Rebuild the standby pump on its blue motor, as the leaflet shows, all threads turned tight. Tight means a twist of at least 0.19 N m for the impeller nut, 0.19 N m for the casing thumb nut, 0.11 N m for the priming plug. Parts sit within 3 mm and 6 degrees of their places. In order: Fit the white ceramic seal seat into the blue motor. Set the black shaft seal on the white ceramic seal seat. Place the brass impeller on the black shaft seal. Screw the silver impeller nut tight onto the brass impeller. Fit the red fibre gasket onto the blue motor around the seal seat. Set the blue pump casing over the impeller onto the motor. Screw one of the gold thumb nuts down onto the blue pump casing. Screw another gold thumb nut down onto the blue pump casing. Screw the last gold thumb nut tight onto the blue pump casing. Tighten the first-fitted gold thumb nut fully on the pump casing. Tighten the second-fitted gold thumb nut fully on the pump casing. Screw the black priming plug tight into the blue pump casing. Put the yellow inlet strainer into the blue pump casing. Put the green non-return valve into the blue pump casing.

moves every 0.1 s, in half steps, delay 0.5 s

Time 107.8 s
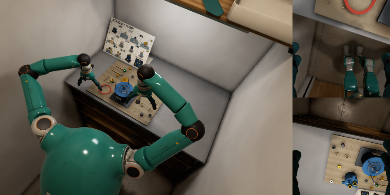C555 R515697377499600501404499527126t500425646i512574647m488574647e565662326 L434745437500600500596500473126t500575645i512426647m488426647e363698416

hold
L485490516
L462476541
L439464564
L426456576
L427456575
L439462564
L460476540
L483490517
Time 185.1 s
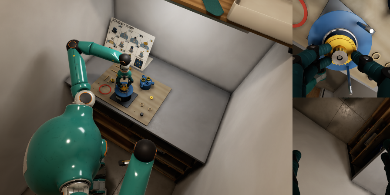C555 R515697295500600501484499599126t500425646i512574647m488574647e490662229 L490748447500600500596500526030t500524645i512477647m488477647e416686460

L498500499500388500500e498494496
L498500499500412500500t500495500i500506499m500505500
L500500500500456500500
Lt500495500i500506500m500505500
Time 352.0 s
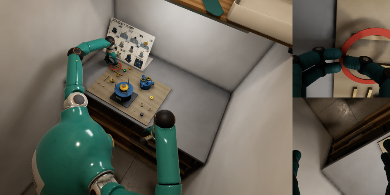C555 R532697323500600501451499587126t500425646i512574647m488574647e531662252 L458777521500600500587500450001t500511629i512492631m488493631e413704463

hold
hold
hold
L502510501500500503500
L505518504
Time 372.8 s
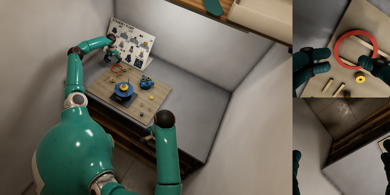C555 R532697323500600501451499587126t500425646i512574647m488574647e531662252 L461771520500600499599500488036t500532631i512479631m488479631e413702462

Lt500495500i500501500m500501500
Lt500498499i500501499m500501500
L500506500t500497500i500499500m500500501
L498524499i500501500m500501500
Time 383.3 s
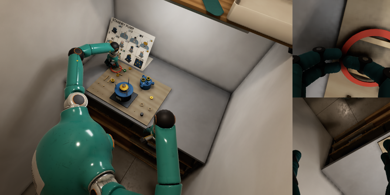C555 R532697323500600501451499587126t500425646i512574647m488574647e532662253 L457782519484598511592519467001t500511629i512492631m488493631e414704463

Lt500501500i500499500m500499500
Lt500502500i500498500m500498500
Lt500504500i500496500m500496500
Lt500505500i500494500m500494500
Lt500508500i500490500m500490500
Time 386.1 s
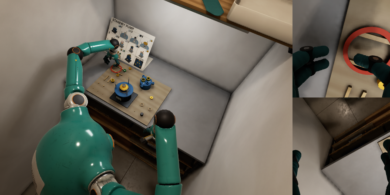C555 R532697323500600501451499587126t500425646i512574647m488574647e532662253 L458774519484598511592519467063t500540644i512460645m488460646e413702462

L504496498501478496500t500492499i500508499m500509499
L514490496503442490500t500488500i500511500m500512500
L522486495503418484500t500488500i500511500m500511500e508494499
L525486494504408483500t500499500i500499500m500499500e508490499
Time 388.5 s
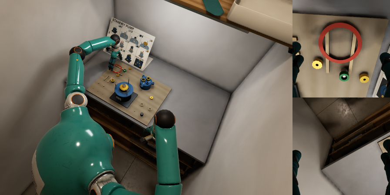C555 R532697323500600501451499587126t500425646i512574647m488574647e532662253 L468769516500600499551501586126t500573646i512427647m488426647e416702463

L491502505500542500500i500512500
L491504505501546498500t500492499i500511500m500510499
L491504505501548498500t500493499i500511499m500510499
L491502505500548500500t500494500i500511500m500511500
L491502505500546500500t500494500i500512500m500512500
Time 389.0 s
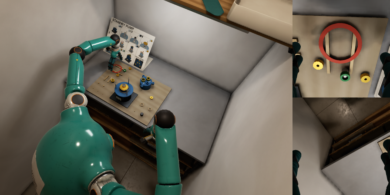C555 R532697323500600501451499587126t500425646i512574647m488574647e532662253 L467769516499600499559501581116t500567646i512434647m488433648e416702463

L492504504500546500500t500493500i500513495m500512497
L491504505501546498500t500492500i500512492m500512494
L491504505501546498500t500492500i500513485m500513487
L491502505500548500500t500492497i500511488m500512486
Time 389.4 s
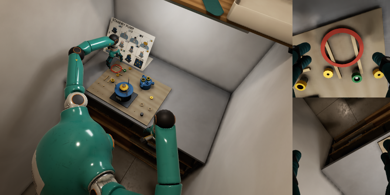C555 R532697323500600501451499587126t500425646i512574647m488574647e532662253 L465769517500600499583501556094t500558646i512447646m488446647e415702463

L491502505500548500500t500491494i500510492m500510490
L491502505501546498500t500491490i500510497m500510495
L489502507501546498500t500489487i500512499m500509499
L489504507500546500500t500489489i500505500m500507500
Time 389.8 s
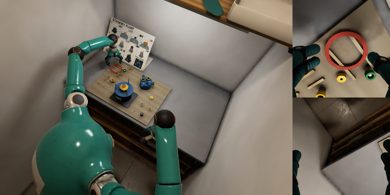C555 R532697323500600501451499587126t500425646i512574647m488574647e532662253 L463770518500600500597500525069t500550646i512464638m488462641e414702463

L491504505500546500500t500491493i500505500m500505500
L491504505502546501500t500493498i500503500m500505500e500492497
L491502505503548500500t500494500
L493500502501536498500t500495500
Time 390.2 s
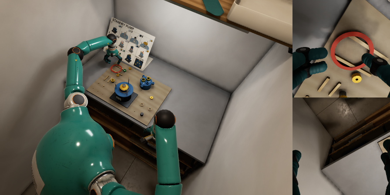C555 R532697323500600501451499587126t500425646i512574647m488574647e532662253 L461771519500600500599500489044t500537636i512476631m488475631e413702462

L494502501500518500500m500500499
Lt500496499i500502499m500501499
Lt500497500i500500501m500500501
Lt500499500i500501500m500501500
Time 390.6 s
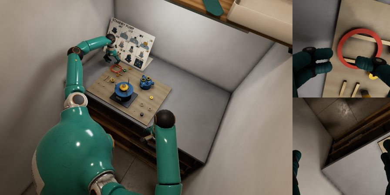C555 R532697323500600501451499587126t500425646i512574647m488574647e532662253 L459771521500600500590500456028t500527629i512481630m488481631e413702462

L500512500t500497501i500499501m500500501
L500532500t500498499i500501499m500501499
L500544500t500497500i500499500m500499500
L500544500m500499500
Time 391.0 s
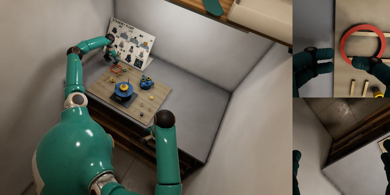C555 R532697323500600501451499587126t500425646i512574647m488574647e532662253 L459771521500600500586500449023t500522629i512483630m488482630e412702462

L500536500m500500501
L501528498
L500518500
L500508500
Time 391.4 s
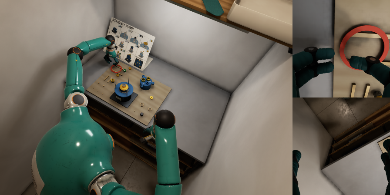C555 R532697323500600501451499587126t500425646i512574647m488574647e532662253 L459777521500600500586500449020t500520629i512483630m488482630e413703463

hold
Lt500496500i500504500m500505499
L500500500t500495500i500505500m500506499
Li500505500
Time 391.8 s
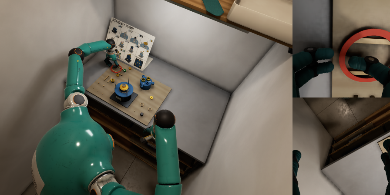C555 R532697323500600501451499587126t500425646i512574647m488574647e532662253 L459783520500600500586500449020t500519629i512482631m488482631e414705463

Lt500497500i500505500m500505500
Lt500497500i500505500m500505500
Lt500497500i500505500
Lt500496500i500505500m500505500
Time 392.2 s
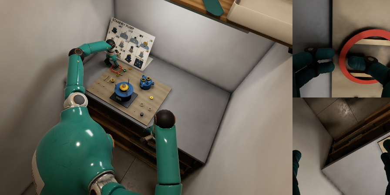C555 R532697323500600501451499587126t500425646i512574647m488574647e532662253 L459784521500600500586500449016t500517629i512483631m488484631e414705463

Lt500501500i500505500m500502500
Lt500500499i500500499m500500499
Lt500498498i500501498m500501498
L500498500t500496498m500502499
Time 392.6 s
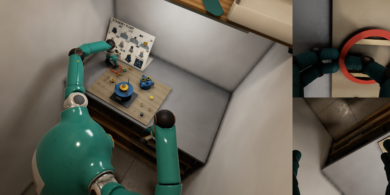C555 R532697323500600501451499587126t500425646i512574647m488574647e532662253 L459784521500600500586500449005t500512630i512490631m488491630e414705463

L500492500i500501499
L500484500t500498499i500502499
L500472500t500498499m500503499
L500466500i500503499
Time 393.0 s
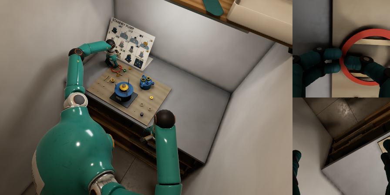C555 R532697323500600501451499587126t500425646i512574647m488574647e532662253 L459784521500600500586500449003t500512629i512492630m488492630e414705463

L500476500
hold
hold
hold
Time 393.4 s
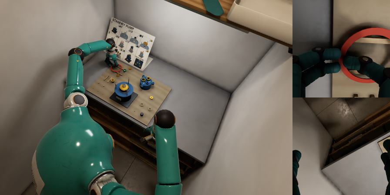C555 R532697323500600501451499587126t500425646i512574647m488574647e532662253 L459780521500600500586500449002t500511629i512492630m488492630e413704463

L500498500497500500500
L500496500
L500496500
hold
hold
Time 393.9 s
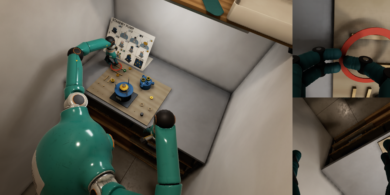C555 R532697323500600501451499587126t500425646i512574647m488574647e532662253 L459777521500600500586500449002t500511629i512492630m488492630e413703463

hold
L499510502
L497520500
L498522499498500499500
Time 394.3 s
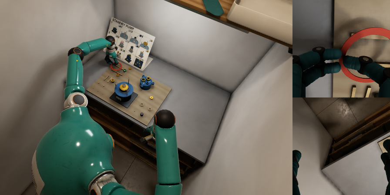C555 R532697323500600501451499587126t500425646i512574647m488574647e532662253 L459777521500600499586500449002t500511629i512492630m488492630e413704463

L500520500
L500518500
L500514500t500497499m500503498
L500508500
hold
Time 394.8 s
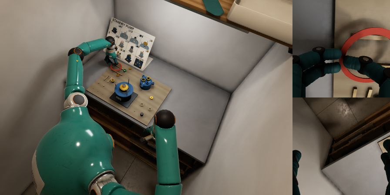C555 R532697323500600501451499587126t500425646i512574647m488574647e532662253 L458779521500600499586499449002t500511629i512492630m488492630e414704463

hold
hold
Lt500499499i500501499m500502499
Lt500500499i500501500m500501500
